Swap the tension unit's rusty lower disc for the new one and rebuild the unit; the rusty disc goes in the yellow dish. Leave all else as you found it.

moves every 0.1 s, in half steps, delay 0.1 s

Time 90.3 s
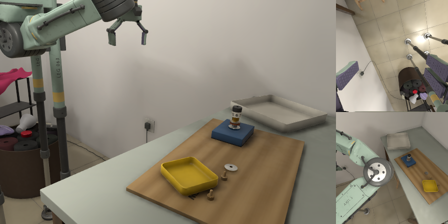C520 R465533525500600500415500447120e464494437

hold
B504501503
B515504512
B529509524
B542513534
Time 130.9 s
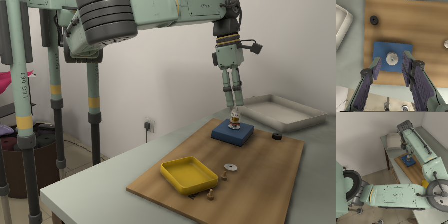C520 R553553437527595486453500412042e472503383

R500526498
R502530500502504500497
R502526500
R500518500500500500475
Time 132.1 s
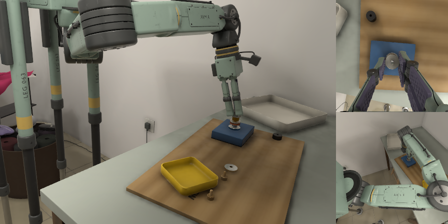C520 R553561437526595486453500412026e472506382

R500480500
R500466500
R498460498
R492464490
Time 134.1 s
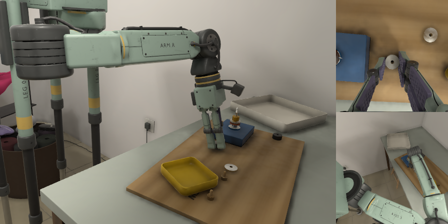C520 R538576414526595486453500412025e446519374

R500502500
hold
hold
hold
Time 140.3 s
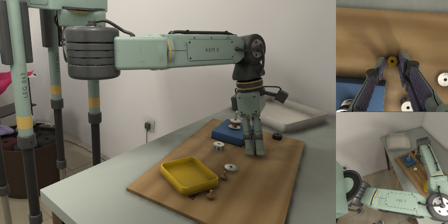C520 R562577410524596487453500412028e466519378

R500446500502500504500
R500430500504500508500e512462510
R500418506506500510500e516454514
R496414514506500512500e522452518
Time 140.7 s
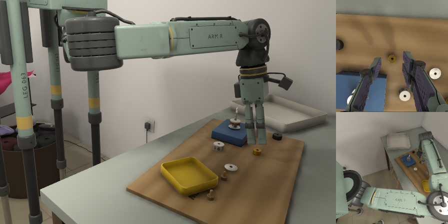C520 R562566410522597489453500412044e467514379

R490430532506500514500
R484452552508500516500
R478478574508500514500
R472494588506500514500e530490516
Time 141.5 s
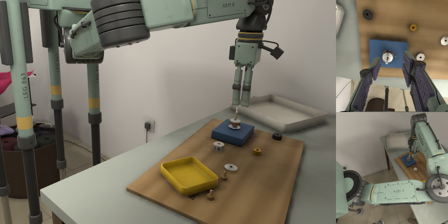C520 R555552433503600498453500412044e478504386

R498514508
R500506502
hold
hold
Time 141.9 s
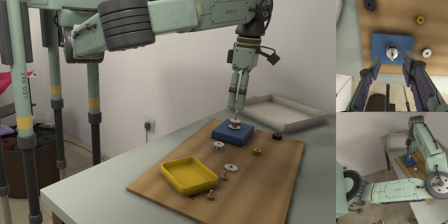C520 R554555436500600500453499412044e480506386

R500512500
R500528500
R500542500500502500500
R500548498500504500497e498522494
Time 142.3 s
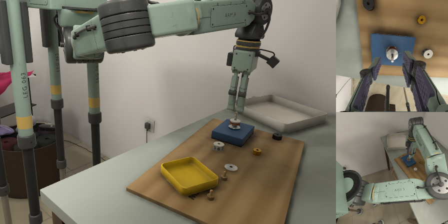C520 R554558436500600500453500412044e480508386

R500544500e496516494
R500530500502500498474e496510496
R500516500500498498500e496508496
R500504498500496500500
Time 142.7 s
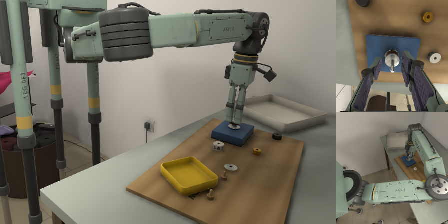C520 R554566436500600500452500412037e480511385

hold
R500500500
hold
hold
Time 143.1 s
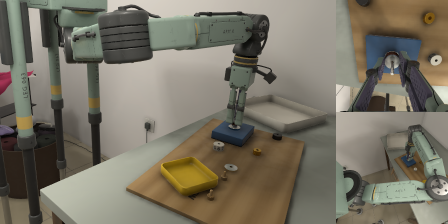C520 R554567436500600500453500412028e480512385

R500490500
R500480500
R500470500
R500462500
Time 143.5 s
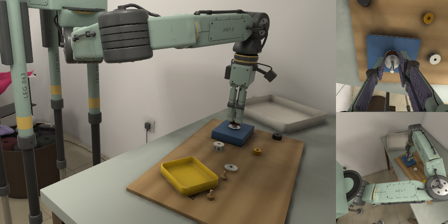C520 R554565436500600500453500412028e480511385

R500454500e500474506
R502454500e498472506
R512462494
R526474486
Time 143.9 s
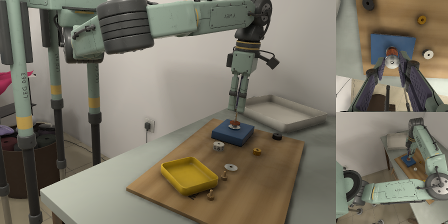C520 R554556436500600500453500412028e480506386

R546484474
R562494466e534500520
R564512462e532506518
R556532468e528516514
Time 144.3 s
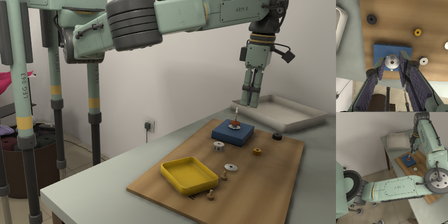C520 R563552431499600501453500412028e485506389

R538558478e518530504
R522578488e508540496
R510584494e500540492
R502580500e498538492
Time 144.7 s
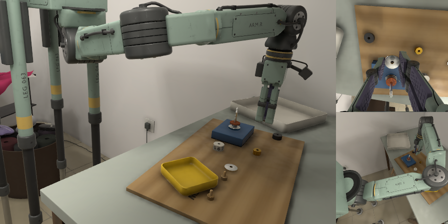C520 R572563426499600500453500412028e489511390

R500562500
R500540500
R500524500
R498512500500500500510
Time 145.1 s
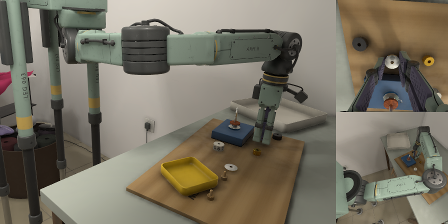C520 R572576426500600500453500412028e489518389

hold
hold
hold
hold
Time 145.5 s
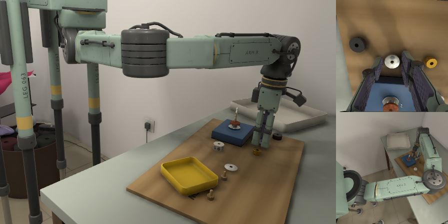C520 R572578426500600500453500412038e489519389

hold
R500486500500500500506
R500466500
R500442500e498466504
R500424500
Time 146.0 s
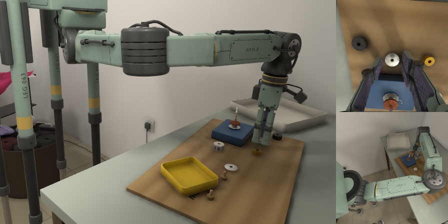C520 R572575426500600500453500412042e489518389

R494412504
R484414510e490456504
R464434520
R444458532
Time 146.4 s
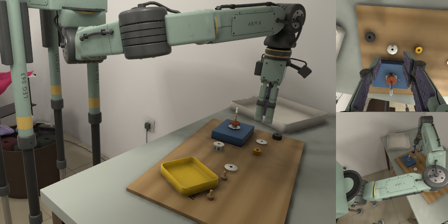C520 R571560427500600500453500412044e488509390

R434484538
R436502536e466494482
R452514526e474498486
R472518516
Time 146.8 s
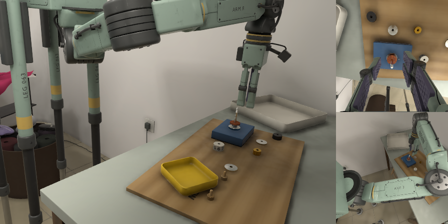C520 R558552434501600500453500412044e482505387

R488514508
hold
hold
hold
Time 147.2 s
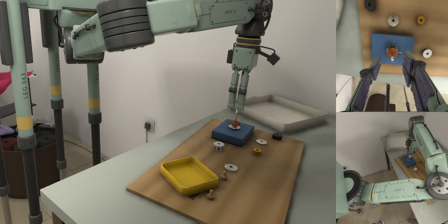C520 R554555436500600500453500412044e480506386

R500516498
R500532500500502500500
R500548500
R502554500500502500497e500522494
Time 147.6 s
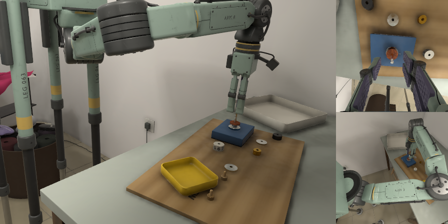C520 R554559436500600500452500412044e480508386

R500550500500502500500e500518496
R500534500500502500473
R500518500500498500500
hold
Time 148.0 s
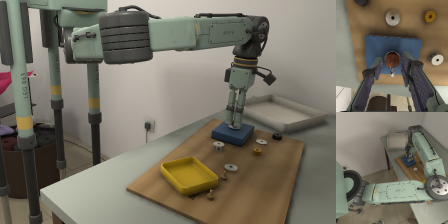C520 R554568436500600500452500413034e480512385

hold
R500500500500498500500
hold
hold
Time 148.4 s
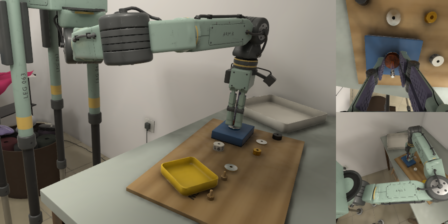C520 R554569436500600500453500412028e480513385

R500490500
R500478500
R500464500
R500456500
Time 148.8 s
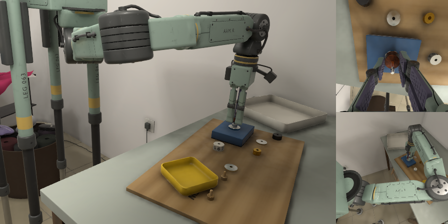C520 R554565436500600500453500412028e480512385

R500450500e498470506
R498448498500502500500e496468506
R492458488500506500500e488476500
R484472474500508500500
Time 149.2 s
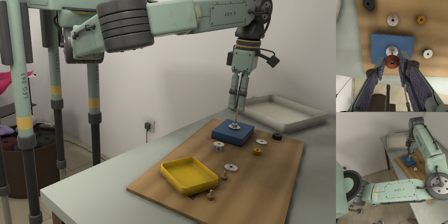C520 R554555436500600500452500412028e480506386

R470484454500510500500
R458492436500510500500e438502472
R450498422500512500500e424502470
R444500416500514500500e418504472
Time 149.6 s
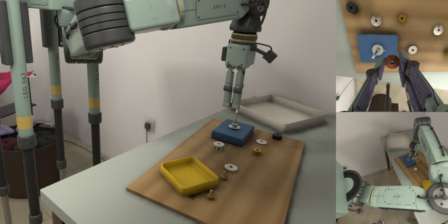C520 R547552425500600500446500416028e471505382

R444500414500516502500e418506476
R444500414500516502500e418508480
R442500412500514502500e420512484
R442500412498514500500e418510488
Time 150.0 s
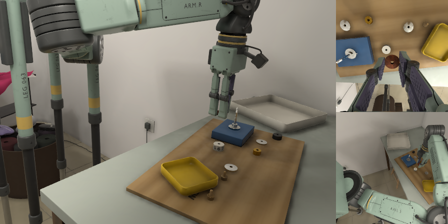C520 R535552407500600501437501423028e453507377

R444500414498516500500e424506494
R446500418500514502500e428486502
R446506416500514502500e428474508
R450512422500516500500e436490506
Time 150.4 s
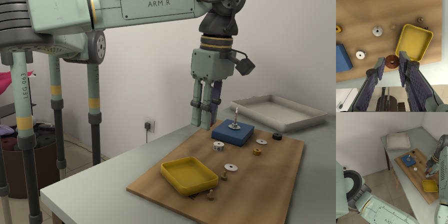C520 R523552388500600501429500430028e436507375

R460532438498516500500e452512502
R474552460498514500500e470526498
R486566478498512500500e482530496
R494564492500510500500e492528496
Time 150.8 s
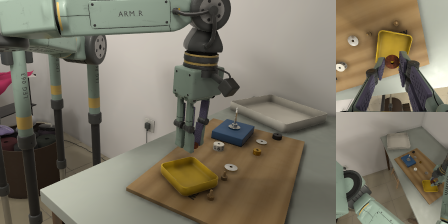C520 R515560377500600500422500438028e426509376

R498550500e500524496
R500534500e500514498
R500516502e498504500
Re500502500
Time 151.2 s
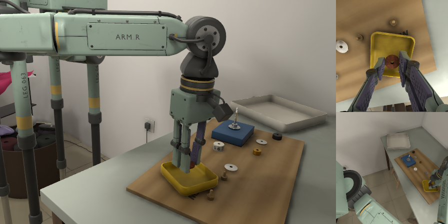C520 R515570376500600500420500441028e424514375

hold
hold
R506510498
R508520498
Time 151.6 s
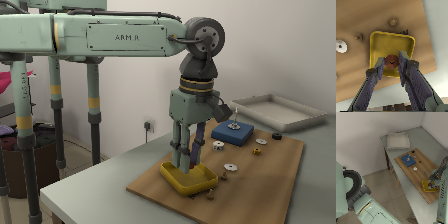C520 R515570376500600500420500441028e424514375

R506528498
R502528500
R500520500
R500512500500500500510
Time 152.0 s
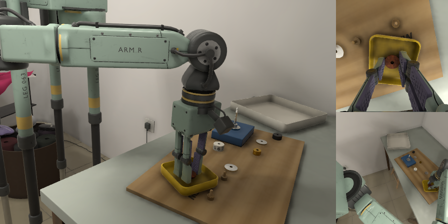C520 R516576376500600500420500440028e425517375

R500506500500500500508
hold
hold
hold
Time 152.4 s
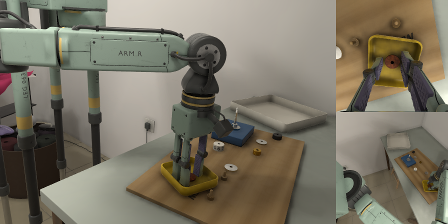C520 R516577376500600500420500440036e425518374

hold
R500488500500504500508
R502474502500508500500
R512460506500516500500e514472502
R526454512500522500500e528466502
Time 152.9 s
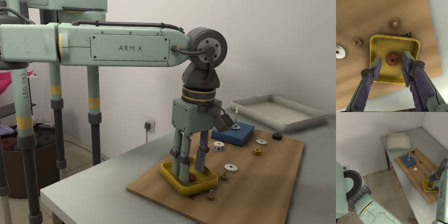C520 R516573376500600500417500444044e426517375

R546460524500524500500e548470500
R562476532500526500500e568478500
R574490538500526500500
R578500538500524500500
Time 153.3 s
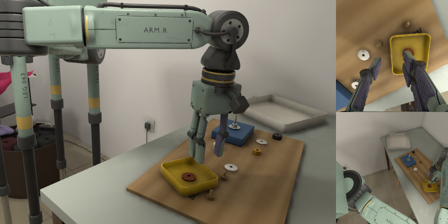C520 R527566382500600500408500460044e435510375

R570512536500522500500
R552520528500520500500
R530524516500516498500e528506502
R514520506500512498500e508504500
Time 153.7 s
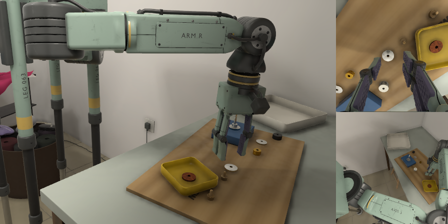C520 R540569389499600500403499475044e450511375

R504514502e502500500
hold
hold
hold
hold
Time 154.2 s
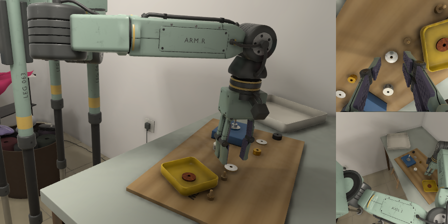C520 R541571389500600500402500479044e452511375

hold
R502512500500502500500
R504526500500502500497
R504532500500502500500
R502528500498502500473
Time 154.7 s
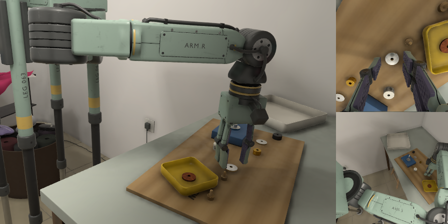C520 R542575389500600500402500480043e452513375

R500516500500500500500
R500506500500496500500
hold
hold
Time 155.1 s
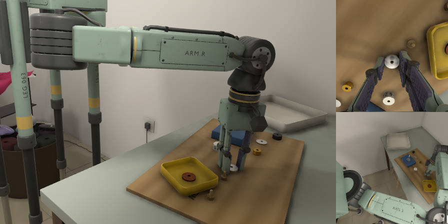C520 R542578389500600500402500479029e453515375

hold
hold
R498500500
hold
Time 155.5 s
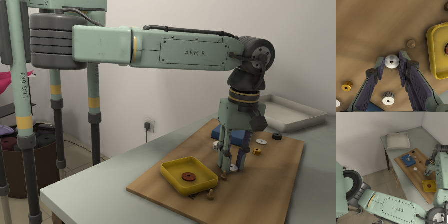C520 R542578389500600500402500479028e453515375

hold
hold
R500486500
R500470500
R500448500500492500500e496474504
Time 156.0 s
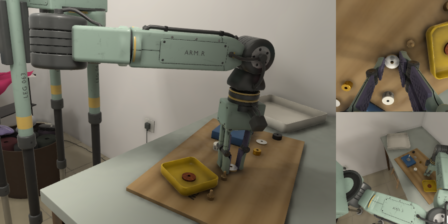C520 R542577389500600500402500479028e452515375

R500432502500482500500e498466506
R502418504500474500500e504464508
R502412512500468500500e508462510
R508430530500464500500e514470510
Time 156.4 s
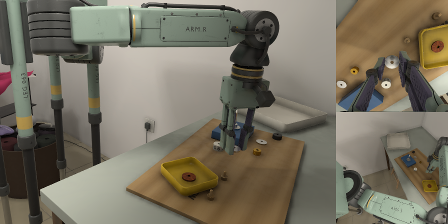C520 R542563389500600500405500468028e452508376

R514448550500462500500e524478510
R520472572500464502500e536484512
R522490586500466502500e544494512
R523498594500466500500e550498514
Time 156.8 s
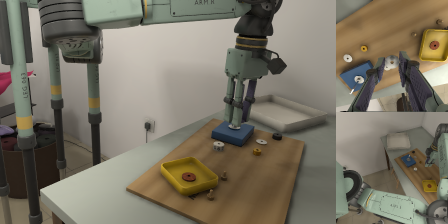C520 R544551399500600500417500444028e457503379

R523500596502466500500e552498516
R525500596502466500500e554500518
R525502596500466500500e558500522
R522504584500472500500e554502522
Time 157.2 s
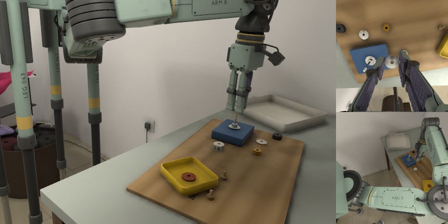C520 R550551420500600500434500425028e469502382

R518508568500476500500e546504520
R512514546502480500500e530508512
R506516526502484500500
R502510512
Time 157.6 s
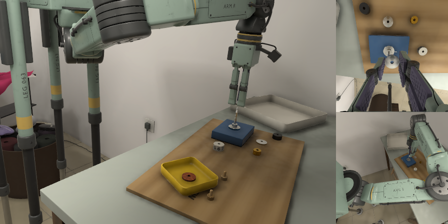C520 R554553435500600499449499414028e478503386

hold
hold
hold
R500504498
R500508498
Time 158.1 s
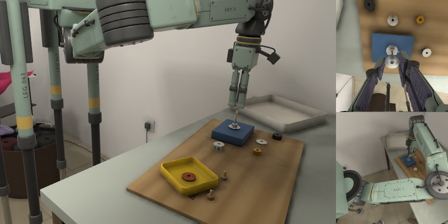C520 R554554436500600500453500412028e479504386

R500512500
R500512500
R500512500
R500514500
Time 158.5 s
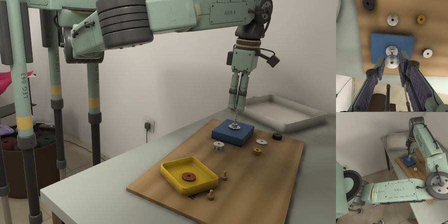C520 R554556436500600500453500412028e479505386

R500514500
R500512500
R500510500
R500508500
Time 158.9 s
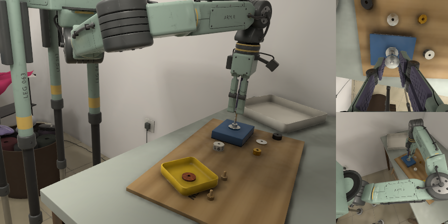C520 R554559436500600500453500412028e480507386

R500506500500498500500
hold
R500506500500500500500
hold
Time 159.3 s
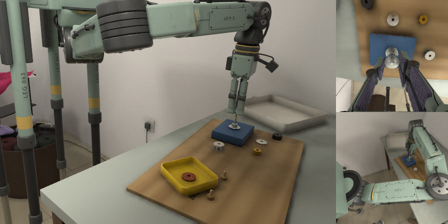C520 R554559436500600500453500412028e480507386

hold
R500504500
R500502500
R502502500
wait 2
R502500498
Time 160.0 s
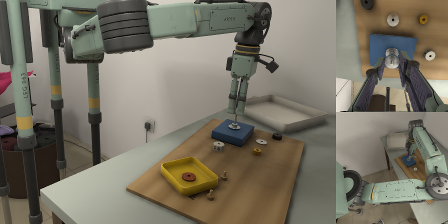C520 R554560436500600500453500412028e480507386

R500502500
R500504500
hold
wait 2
R500514500e500500500
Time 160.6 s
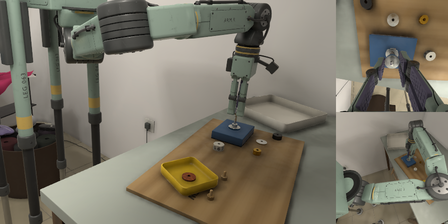C520 R554560436500600500453500412028e480508386

R500528500e498504498
R500534500e502514498
R498534500e500518496
R498524500
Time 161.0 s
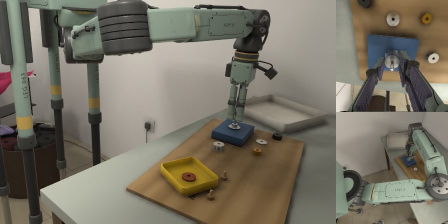C520 R554565436500600500453500412028e480509385

R500512498500500500510
hold
R500502500
hold
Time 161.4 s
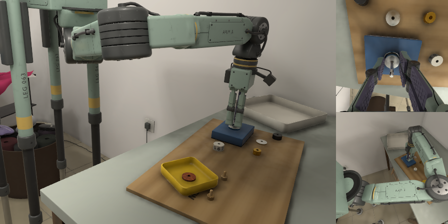C520 R554568436500600500453500412032e480511385

hold
hold
R500490500500500500506
R500480500
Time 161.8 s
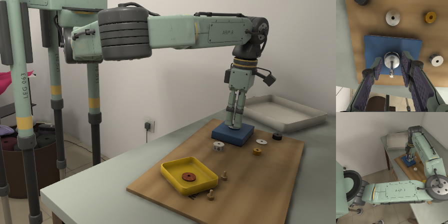C520 R554568436500600500453500412038e480511385

R500466500
R500456500
R500448500e498472506
R502450500e500470508
